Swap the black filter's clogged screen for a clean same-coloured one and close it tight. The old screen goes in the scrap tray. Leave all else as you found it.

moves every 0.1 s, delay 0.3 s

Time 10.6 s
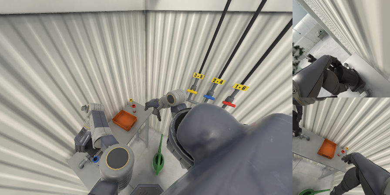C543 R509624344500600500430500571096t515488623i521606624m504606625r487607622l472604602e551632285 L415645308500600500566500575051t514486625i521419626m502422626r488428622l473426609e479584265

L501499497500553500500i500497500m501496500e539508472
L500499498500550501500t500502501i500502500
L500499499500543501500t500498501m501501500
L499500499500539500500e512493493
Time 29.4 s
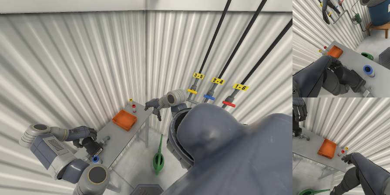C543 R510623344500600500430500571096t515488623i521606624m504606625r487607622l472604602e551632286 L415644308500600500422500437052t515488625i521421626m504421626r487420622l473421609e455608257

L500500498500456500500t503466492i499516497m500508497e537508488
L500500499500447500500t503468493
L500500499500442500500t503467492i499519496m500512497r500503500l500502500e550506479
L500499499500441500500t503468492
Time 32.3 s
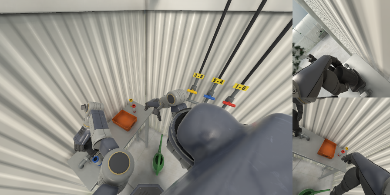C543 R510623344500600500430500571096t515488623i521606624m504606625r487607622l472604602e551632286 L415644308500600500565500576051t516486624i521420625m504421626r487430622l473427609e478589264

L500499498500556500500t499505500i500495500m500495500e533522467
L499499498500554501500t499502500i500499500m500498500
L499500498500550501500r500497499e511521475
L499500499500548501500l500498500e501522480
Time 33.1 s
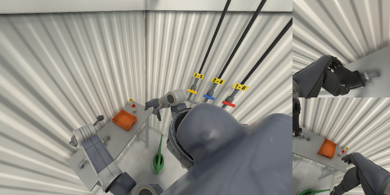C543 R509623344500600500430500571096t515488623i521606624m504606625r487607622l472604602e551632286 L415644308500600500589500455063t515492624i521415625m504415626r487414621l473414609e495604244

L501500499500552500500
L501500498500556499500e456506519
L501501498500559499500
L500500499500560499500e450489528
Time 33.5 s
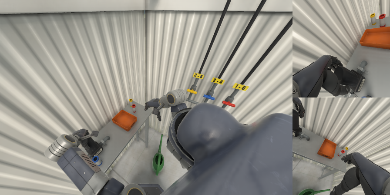C543 R509623344500600500430500571096t515488623i521606624m504606625r487607622l472604602e551632286 L414643308499600500538500407062t515492624i521415625m504415626r487414621l472412609e487611244

L500500498499557499500
L500498498500549499500e458486518
L500499497500534499500
L500499497500516499500
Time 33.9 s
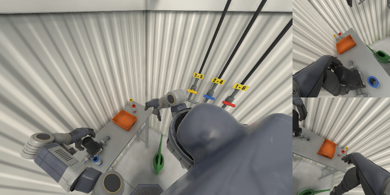C543 R510623344500600500430500571096t515488623i521606624m504606625r487607622l472604602e551632286 L415643308499600500454500411062t515492624i521415625m504415626r487414621l472412609e468611253

hold
hold
hold
L500501499t500491500i500508500m500509500r500509500l500509500
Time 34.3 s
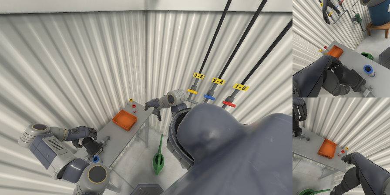C543 R510624344500600500430500571096t515488623i521606624m504606625r487607622l472604602e551632285 L415643308500600500422500438062t515492624i521415625m504415626r487414621l472412609e456607258

Lt500488500i500512500m500512500r500512500l500513500
L500501499t500488500i500512500m500512500r500512500
L501500499500497500500t500496500i500501500m500499500r500504500l500502500
L500499499500482500500t501483498i499506499m500501499
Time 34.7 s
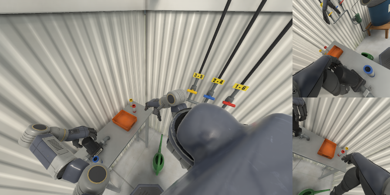C543 R510623344500600500430500571096t515488623i521606624m504606625r487607622l472604602e551632286 L415644308500600500422500437055t515488624i521419626m504419626r487418621l473417609e455607258

L500499499500464500500t502471494i499511498m500504498e530507492
L501499499500451500500t503469492i499514497m500507497
L502498499500443500500t503467491i499519496m501511497r500502500l500502500e550507481
L501498500500440500500r500504500l500504500
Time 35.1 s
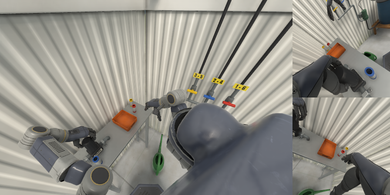C543 R510623344500600500430500571096t515488623i521606624m504606625r487607622l472604602e551632286 L415644308500600500435500424049t515485625i521421626m504422626r487425621l472423609e458608257

L501497500501441501500i499520496e550497478
L501497500501444501500t504468492
L501497500500448501500m500511498
L500496500500451501500
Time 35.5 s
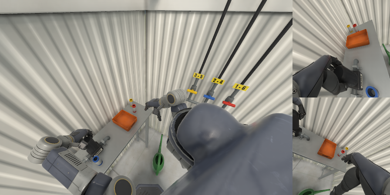C543 R510623344500600500430500571096t515488623i521606624m504606625r487607622l472604602e551632286 L415644308501600499513499401047t514484624i522421625m504422625r487427621l472425609e477611250

L500496500500453501500
L500496500501453501500
L500496500501453501500
L500496500500452500500
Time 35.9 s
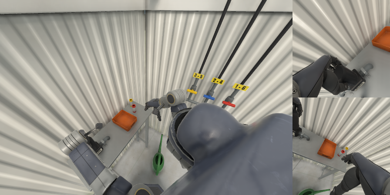C543 R509624344500600500430500571096t515488623i521606624m504606625r487607622l472604602e551632286 L415644308501600499578499438047t514484624i522421625m504422625r487429621l472426609e493606244

L500496500500449500500
L500496500500445500500t505468491e474475534
L499497499499446501500e467472536
L499497499499451501500
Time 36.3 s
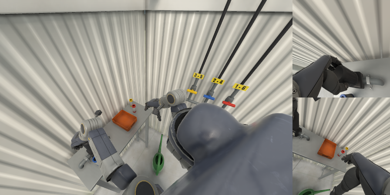C543 R509623344500600500430500571096t515488623i521606624m504606625r487607622l472604602e551632286 L415643308501600500600499504047t515484624i521421625m503422626r487429621l472426609e494600248

L499497498500465500500
L499497498501484500500
Lt502469491
hold
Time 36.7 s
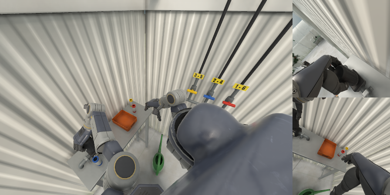C543 R509624344500600500430500571096t515488623i521606624m504606625r487607622l472604602e551632285 L415642308500600499570501571047t517483624i521421625m503422626r487429621l472426609e481590262

hold
hold
hold
L500500499t501469492
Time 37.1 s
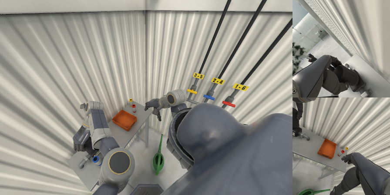C543 R510623344500600500430500571096t515488623i521606624m504606625r487607622l472604602e551632286 L415642308500600500565500576047t517483624i521421625m503422626r487429621l472426609e478588264

hold
hold
R491500495500498500500t500504501i500496501m500496500r500496500l500497502 L500490498500503500500
R481500491501496500500t500512501i500488501m500488500r500488500l500491505 L500479498500507500500
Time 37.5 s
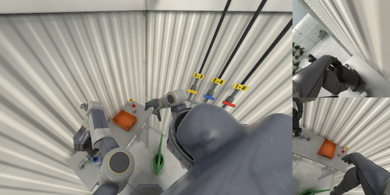C543 R510624344500600500430500571096t515488623i521606624m504606625r487607622l472604602e551632285 L415642308500600500565500576047t516483624i521421625m503422626r487429621l472426609e478588264

R470501487501493500500t500511501i500488501m500488500r500488500 L500467499500515500500e516492497
R461502483500491500500t500513500i500488500m500488500r500488500l501491504 L500458498500522500500e522490494
R452502480500489500500t500511500i500489500m500488500r500488500l501491503 L499452496500527500500e524491492
R446502478500488500500t500512500i500489500m500488500r500488500l501491502 L496454491500528500500e522492491
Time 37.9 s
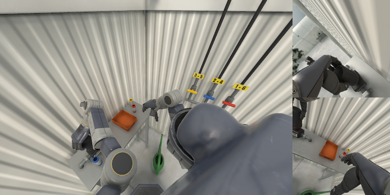C543 R504624342500600500427500568087t515495624i521597626m504599625r488599622l472599605e550632286 L415636308500600500571500571047t516483624i521421625m503422626r487429621l472426609e480588263

R443503477500488501500t500507500i500489500m500488500r500489500l500492501 L484470475500521500500e517500490
R443503476500487501500t500505500i500496500m500495500r500495500l500494500 L472488457500513500500t501469491m501511497e510507491
R442503476500487501500t500504500i500496500m500496500r500496500l500495500 L466498447499509500500e505510493
R442503477501487500500 L465500446500508500500e500508497
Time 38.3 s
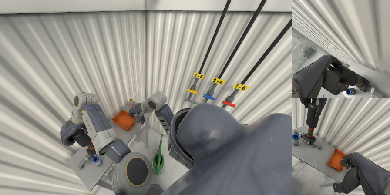C543 R482625334501600500416501555059t515509624i521583626m504584625r488584622l473587609e547632292 L413617306500600501592500539047t516483624i521421625m503422626r487429621l472426609e490584260

R443503477500487501500 L466501446500507501500e496506500
R444503477500488501500t501513498i500492499m500495499 L467500447500506501500e491504504
R444503477500488501500t500503500i500498500m500499500 L472500453499506500500e487502507
R443502477500487501500t500499500i500501500 L476500461499505500500e485500509
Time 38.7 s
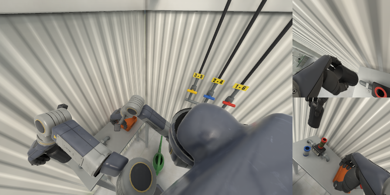C543 R458627324501600500407501537050t515514624i521578626m504579625r488579622l473582609e541627306 L399616284501600501597499526047t515483624i521421625m504422626r487429621l472426609e493587258

R443502478500487501500 L482500471500503501500e488500507
R445504479500488501500i500503500m500501500 L488500480500502501500
R455511483500490501500t500499500m500501500 L495499489
R467519487500493501500 L499499496
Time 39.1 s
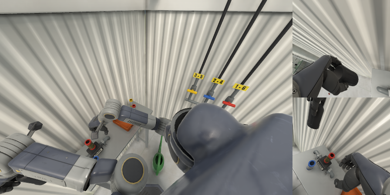C543 R433628314501600500402501519044t515517624i521576625m504577625r488579622l473581609e525620319 L387617266500600500598500518047t515483624i521421625m504422626r487429621l472426609e488587260

R483523493
R495525498500499501500
R500523500
R501518501500500501500
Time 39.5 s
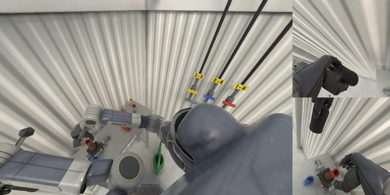C543 R416635307501600500400501506048t515515624i521578625m504578625r488579622l473581609e511615322 L385617262500600500599500517047t515483624i521421625m504422626r487429621l472426609e486587261

R501510500
hold
hold
hold
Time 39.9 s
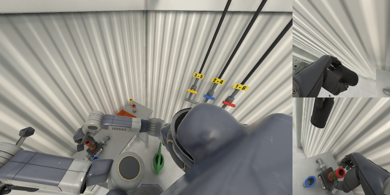C543 R415644307500600500400500505048t515515624i521578625m504578625r488579622l473581609e513619318 L385617262500600500599500517047t515483624i521421625m504422626r487429621l472426609e486587261

hold
hold
R501499498 L501499499
hold
L501499498
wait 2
Rt500504500i500496500m500496500r500496500l500496500
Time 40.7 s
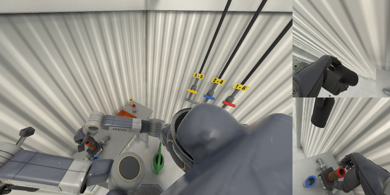C543 R415644307500600500400500505048t515515624i521578625m504578625r488579622l473581609e514620317 L385617262500600500599500517047t515483624i521421625m504422626r487429621l472426609e486588261

Rt500512500i500488500m500488500r500488500l500488500
Ri500488500m500488500r500488500l500488500
Rt500511500i500488500m500488500r500488500l500488500
Rt500501500i500494500m500495500r500494500l500495500
Rt500503499i500498499m500499499r500496500l500495500
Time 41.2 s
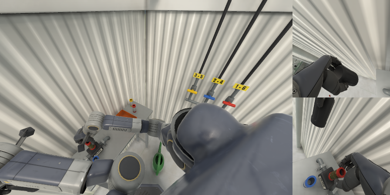C543 R415644307500600500400500505035t515522624i521571626m504571626r488572622l473574609e514620317 L385617262500600500599500517047t515483624i521421625m504422626r487429621l472426609e486588261

Rt501513496i500495498m500498498
Rt502522494i499492497m500497498
R500498499t502521494i499490497m500495498
R500490499i499487497m501492498r500498500l500499500e497494507
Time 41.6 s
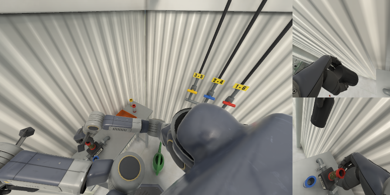C543 R415644307500600500400500505028t515524625i521566626m504567626r488563622l473565609e514620318 L385617262500600500599500517047t515483624i521421625m504422626r487429621l472426609e486588261

R501481500t501518495
R506476508l500499500
R512477519500501500500i499487496
R520485533500503500500
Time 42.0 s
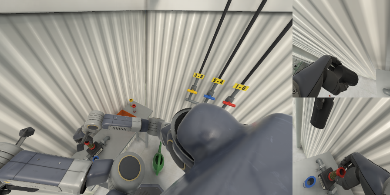C543 R415641307500600500400500505025t516528624i521567626m504568626r488562622l473563609e513619318 L385617262500600500599500517047t515483624i521421625m504422626r487429621l472426609e486587261

R527495544500503500500
R531499550500503500500e528500504
R531500551500504500500e527498505
R530501551500504500500
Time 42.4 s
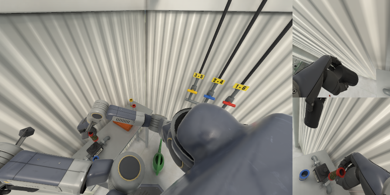C543 R422633318500600500400500508025t516527624i521566626m504567626r488561622l472563609e516616322 L385617262500600500599500517047t515483624i521421625m504422626r487429621l472426609e486587261

R530501551500504499500
R530500550500504499500
R530500550501503500500
R529502549501503500500
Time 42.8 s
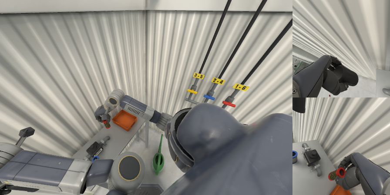C543 R434634341499600500401499513025t516527624i521566626m504567626r488561622l472563609e527616323 L385617262500600500599500517047t515483624i521421625m504422626r487429621l472426609e486587261

R527506546500504500500e512492507
R520517532
R511527517
R504526505
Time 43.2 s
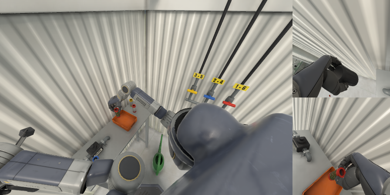C543 R447635363500600500402500518025t516527624i521566626m504567626r488561622l472563609e534615325 L385617262500600500599500517047t515483624i521421625m504422626r487429621l472426609e486587261

R501518500
R500509498
hold
R500500498
